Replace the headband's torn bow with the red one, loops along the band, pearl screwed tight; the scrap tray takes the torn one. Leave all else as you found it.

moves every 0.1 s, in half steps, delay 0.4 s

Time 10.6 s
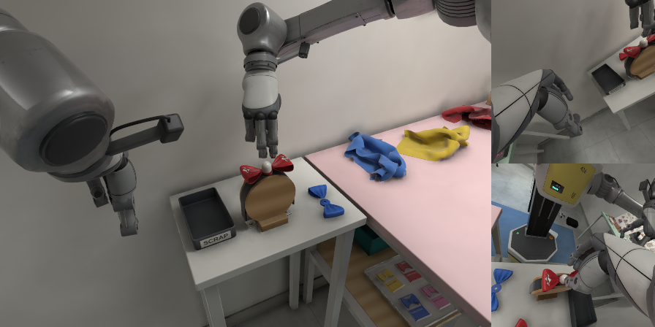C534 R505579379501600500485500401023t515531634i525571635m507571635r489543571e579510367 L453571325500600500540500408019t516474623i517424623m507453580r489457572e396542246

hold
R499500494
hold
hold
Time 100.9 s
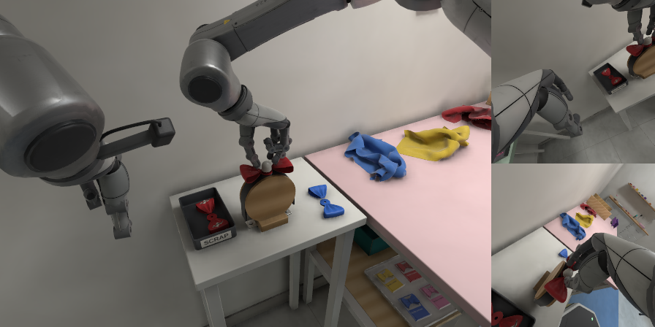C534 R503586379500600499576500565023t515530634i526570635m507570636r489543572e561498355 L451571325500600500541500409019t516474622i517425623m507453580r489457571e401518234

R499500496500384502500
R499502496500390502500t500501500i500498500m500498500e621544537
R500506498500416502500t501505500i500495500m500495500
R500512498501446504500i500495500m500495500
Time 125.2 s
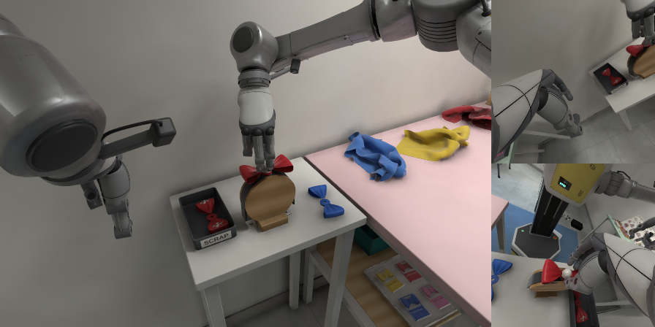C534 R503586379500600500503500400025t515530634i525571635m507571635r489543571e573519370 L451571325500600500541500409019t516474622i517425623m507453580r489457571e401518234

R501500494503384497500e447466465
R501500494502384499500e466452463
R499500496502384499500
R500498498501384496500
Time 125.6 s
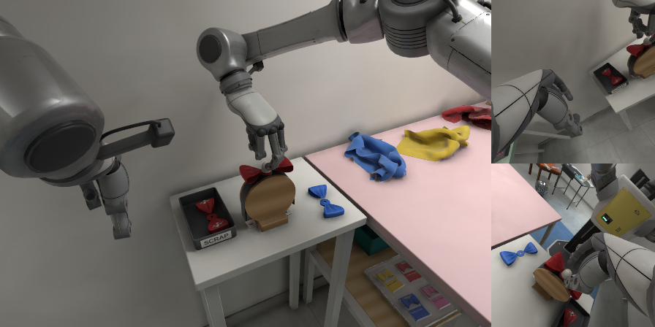C534 R503587379499600500580500441025t515530634i525571635m507571635r489543571e558517365 L451571325500600500541500409019t516474622i517425623m507453580r489457571e401518234

R500498498500384498500
R500500498502382499500e543462494
R499500496502382500500
R499500494502384500500e578484519
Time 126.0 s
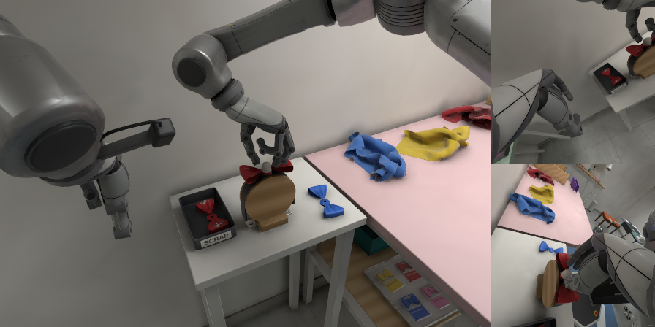C534 R503586379499600500600501509025t515530634i525571635m507571635r489543571e556506358 L451571325500600500541500409019t516474622i517425623m507453580r489457571e401518234

R499498496500384500500
R499500498500384500500
R499502496500384500500
R499502494500384502500e623528529
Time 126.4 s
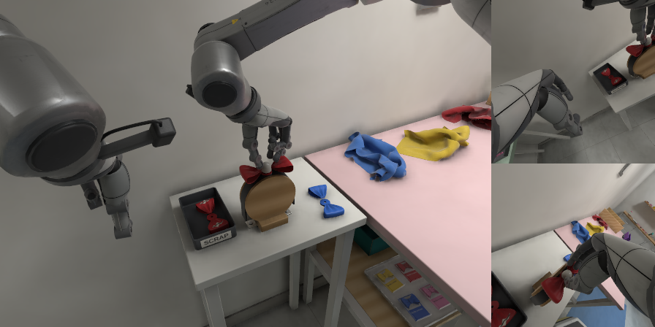C534 R503586379500600500551500586025t515530634i525571635m507571635r489543571e567498357 L451571325500600500541500409019t516474622i517425623m507453580r489457571e401518234

R501502496500388502500i500499500m500499500
R500506498501414502500t501503500i500495500m500495500
R500514498501444504500
R499512498500474502500t500503501i500495500m500495500
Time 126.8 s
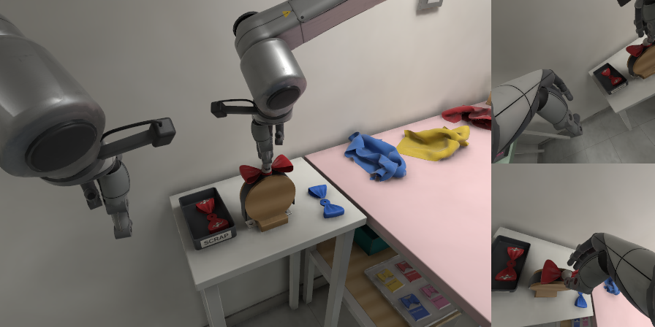C534 R503586379502600500481501598025t515530634i525571635m507571635r489543571e588499362 L451571325500600500541500409019t516474622i517425623m507453580r489457571e401518234

Rt500503501i500495500m500495500
Rt501503500i500495500m500495500
R499502494500500502500t501505500i500495500m500495500
Rt501506500i500498500m500495500
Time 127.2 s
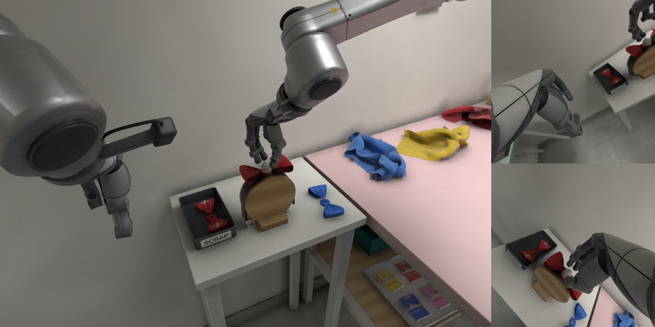C534 R504588379501600501433500574017t516533634i525566635m507566635r489543571e600505365 L451571325500600500541500409019t516474622i517425623m507453580r489457571e401518234

Rt500503499i500498499m500499499
Rt501509497i499495498m499496498r500500498
Rt501514495i498492497m499493496r500500497
Rt501515495i498491497r500500497
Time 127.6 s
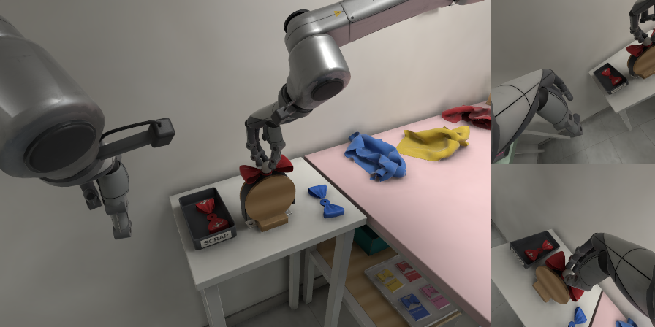C534 R503588379500600501432499573010t516535635i526562636m507562636r489543571e601505365 L451571325500600500541500409019t516474622i517425623m507453580r489457571e401518234

R499502496500506500500t501516495i498490497m500492496r500500497
R499502496498544500500t501515495r500500497
R499502496498584500500t501515495r500500497e422476490
R497502495500604498500t501515495r500501497
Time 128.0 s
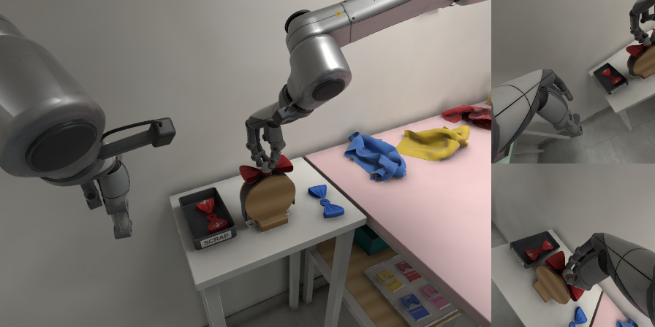C534 R504588379500600501433500574008t516537634i526562636m507561635r489543568e601505365 L451571325500600500541500409019t516474622i517425623m507453580r489457571e401518234

R496502493502610499500t501515495r500501497
R497504493502610499500t501515495i498492497r500501497
R499504496500610498500t501515495r500501497e402516489
R499504496500610498500t501515495
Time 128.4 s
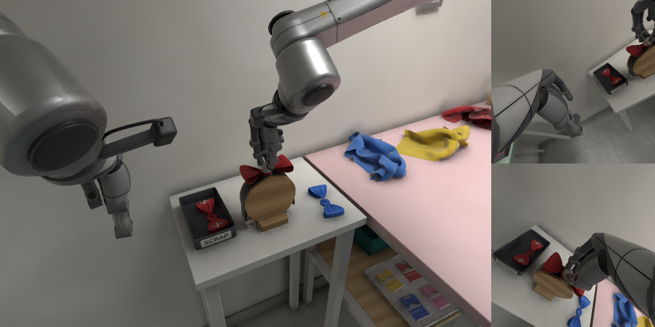C534 R504588379500600500484500599008t516537634i526561636m507561635r489544564e588500363 L451571325500600500541500409019t516474622i517425623m507453580r489457571e401518234

R497502495500610498500t501516495r500501499
R497502495500612498500t501516495r500501499
R499504498500612500500t501516495
R499504496500610500500t501516495e458554513
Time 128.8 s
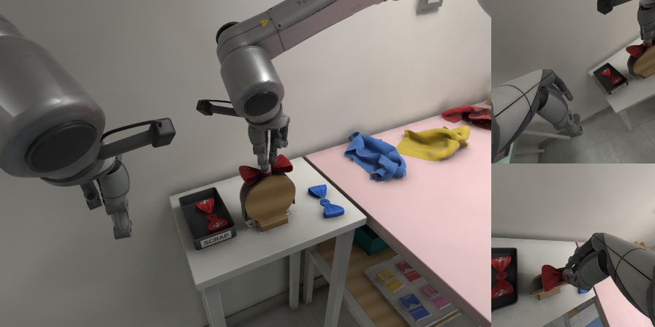C534 R503588379500600500559500581008t516537634i526561636m507561635r489545561e567500359 L451571325500600500541500409019t516474622i517425623m507453580r489457571e401518234

R499504496500610500500t501516495
R497504497500610500500t501516495
R499504498500610500500t501516495
R499504498500610502500t501515495m499491496
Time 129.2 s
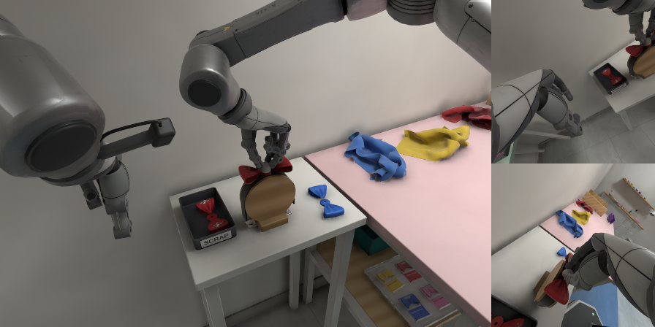C534 R503588379500600501599500515008t516537634i526561636m507561635r489546560e556508359 L451571325500600500541500409019t516474622i517425623m507453580r489457571e401518234

R499506498500612502500t500512496i499494498e531548532
R499506498500610502500t499506498i500497499m499492496r500500501
R499506498500612502500t499503499i500500499r500499503
R499506498498610501500t499503499i500501500r500499504
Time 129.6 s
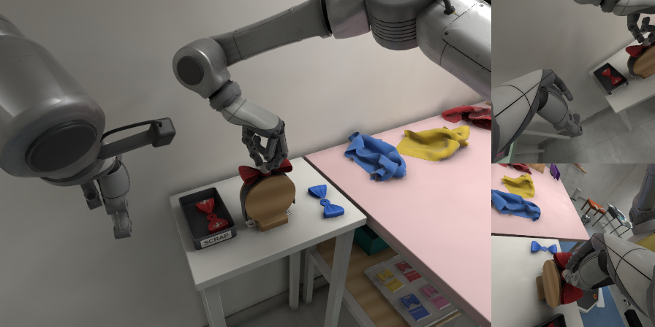C534 R503588379501600501586500449006t517538634i525560635m507563636r489546560e556517364 L451571325500600500541500409019t516474622i517425623m507453580r489457571e401518234

R500506498498604501500t499502500m499493497r500499502e576512524
R500506498498568501500t500502500i500500501m500498499r500500499
R500506498500528502500t500501499i500499500m500501500r500501497
R498506500t500501499i500500499
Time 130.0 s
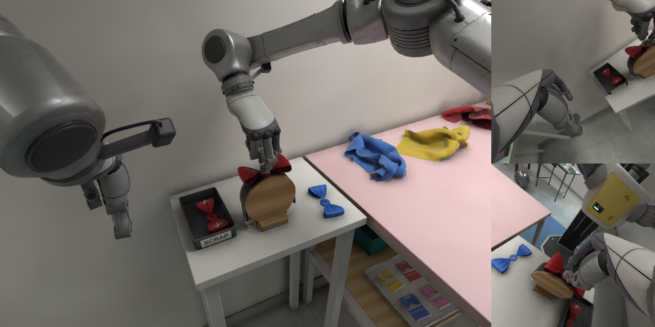C534 R502588379501600501525501403006t517539633i525558634m507563636r489545563e568520369 L451571325500600500541500409019t516474622i517425623m507453580r489457571e401518234

Ri500500499m500501500
Rt500499500i500501500m500501500
Rt500497500i500502500m500503500
Rt499493500i500510500m500509499r500499503
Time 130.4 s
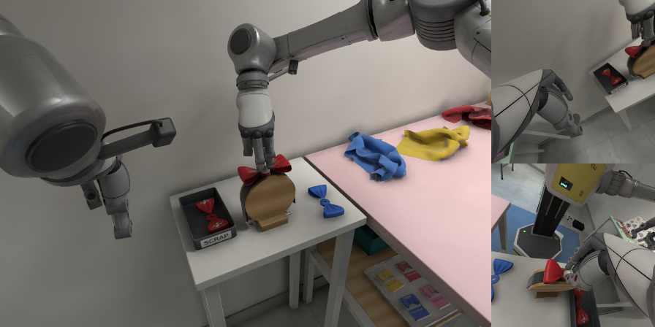C534 R502588379501600500495500400008t516537633i526559634m507564636r489546561e575519370 L451571325500600500541500409019t516474622i517425623m507453580r489457571e401518234

Rt499492501i500512501m500509499r500499506
Rt499495501m500504499r500499506
Rt500499501i500503501m500499500r500499506
Rr500499505
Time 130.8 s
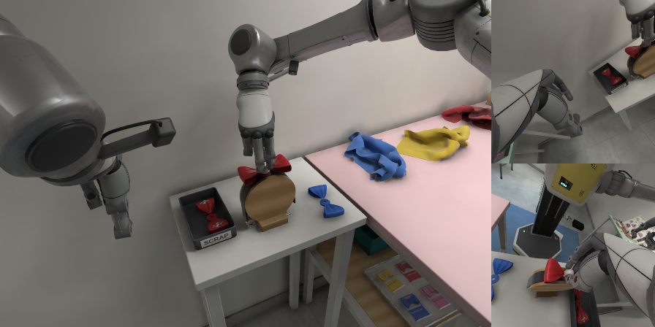C534 R503588379501600500495500400015t516534633i526563634m507568636r489546561e575519371 L451571325500600500541500409019t516474622i517425623m507453580r489457571e401518234

Ri500499500
Rt500501500r500499502
hold
R499500496500498500500
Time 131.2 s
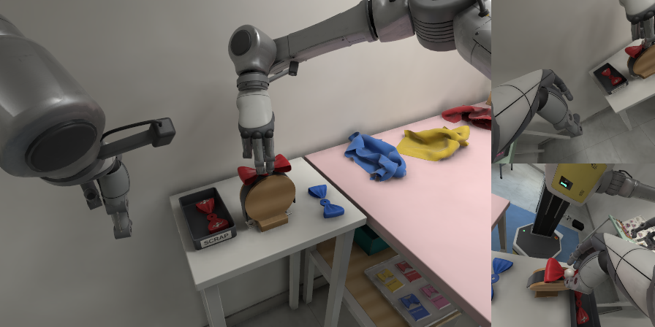C534 R503588379501600500495500400025t515530634i526571636m507571635r489544570e575519371 L451571325500600500541500409019t516474622i517425623m507453580r489457571e401518234

R499492496500486500500
R497486493500470500500
R497488493500454500500
R499498496500444500500
R501502496500440498500
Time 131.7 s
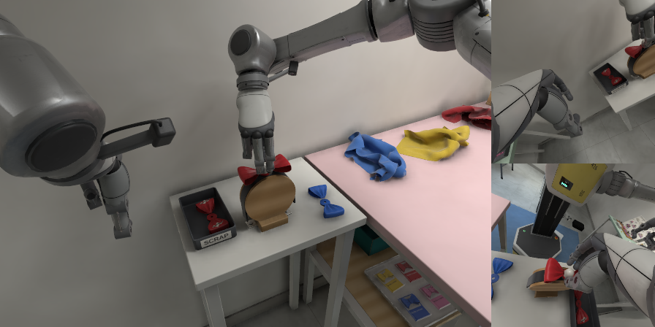C534 R502587379500600500501500400024t515531634i526571635m507571635r489543571e574519370 L451571325500600500541500409019t516474622i517425623m507453580r489457571e401518234

R499504496500444498500
R499514496502466499500
R501524496502486499500
R501522496
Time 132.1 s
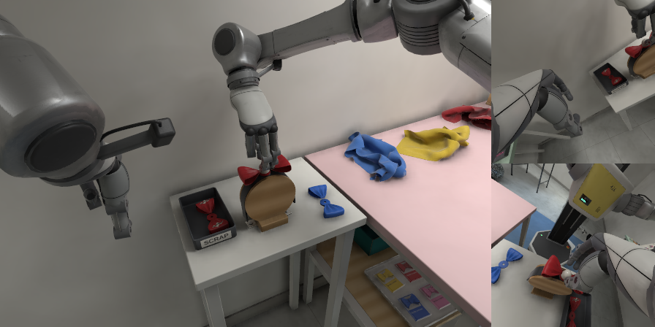C534 R502586379500600500540500408024t515531634i526571635m507571635r489543571e566520369 L451571325500600500541500409019t516474622i517425623m507453580r489457571e401518234

R501510496500500500500
hold
Rt500502500i500498500m500498500
R499500496t501505500i500495500m500495500
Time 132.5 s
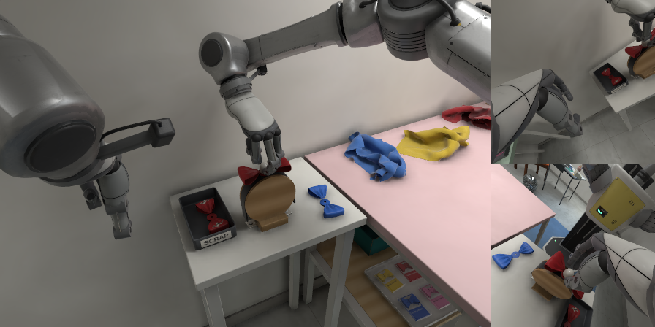C534 R502590379500600500550500413024t515531634i526571635m507571635r489543571e562521368 L451571325500600500541500409019t516474622i517425623m507453580r489457571e401518234

Rt501505500i500495500m500495500
Rt501505500i500494500m500495500
Rt500500499i500494500m500495500
Ri499499500m500497500
